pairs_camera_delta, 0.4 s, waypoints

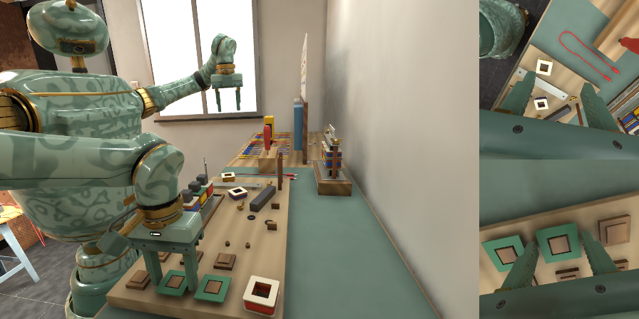R -113 205 396, 7 95 30, -97 0 23, 57. L -40 -194 867, 7 96 29, 99 -11 12, 60. Base. Camera 348, -7 -95 -29

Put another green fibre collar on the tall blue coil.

R: position x=+0 y=+1 z=+0 grip=-11 | L: position x=+0 y=+0 z=+0 | base forward=+0 left=+0 turn_left=+0.0
